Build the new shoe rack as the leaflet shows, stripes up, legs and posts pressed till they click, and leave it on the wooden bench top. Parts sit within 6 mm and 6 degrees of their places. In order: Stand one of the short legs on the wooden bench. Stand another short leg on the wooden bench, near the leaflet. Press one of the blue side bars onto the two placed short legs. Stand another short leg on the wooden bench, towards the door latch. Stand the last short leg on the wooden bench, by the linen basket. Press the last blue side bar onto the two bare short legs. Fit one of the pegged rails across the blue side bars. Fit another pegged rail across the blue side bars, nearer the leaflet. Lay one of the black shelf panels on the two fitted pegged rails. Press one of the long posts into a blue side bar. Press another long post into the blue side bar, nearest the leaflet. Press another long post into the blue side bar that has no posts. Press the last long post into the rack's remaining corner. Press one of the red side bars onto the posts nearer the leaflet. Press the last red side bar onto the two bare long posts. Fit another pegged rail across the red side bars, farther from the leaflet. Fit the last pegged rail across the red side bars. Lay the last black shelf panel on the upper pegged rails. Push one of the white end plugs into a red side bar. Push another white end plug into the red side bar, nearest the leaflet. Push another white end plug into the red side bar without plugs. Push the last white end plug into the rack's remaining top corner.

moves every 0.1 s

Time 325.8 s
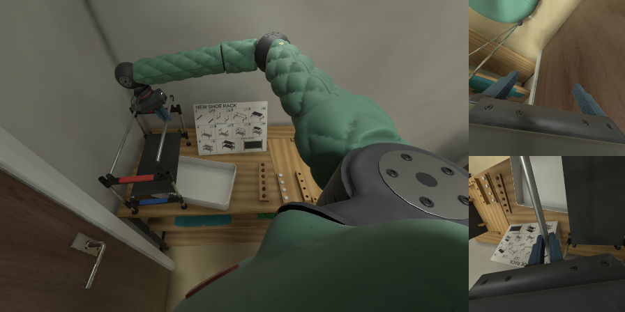C550 R427631408538592502408538489010e533559405 L426743205475587542410495456110e450622079 E462550

R488515498
R498508499
hold
hold
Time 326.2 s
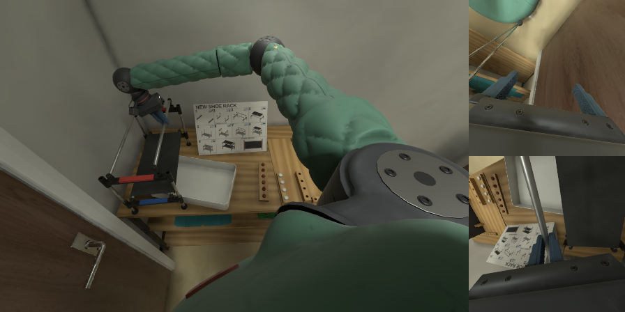C550 R425634408538593502408538489010e529562404 L426743204475587542410495456110e450622079 E462550

R501499500
hold
hold
hold
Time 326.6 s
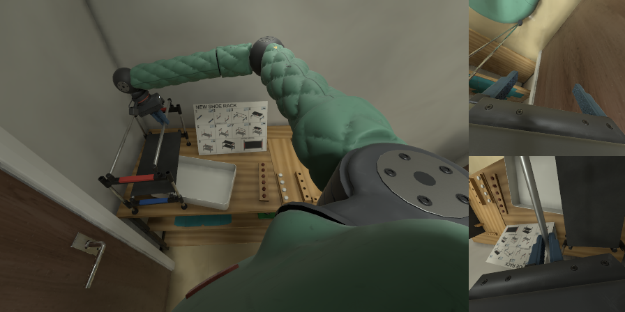C550 R425634408538593502408538489010e529562404 L426743205475587542410495456110e450622079 E462550

R503499500
hold
hold
hold
hold
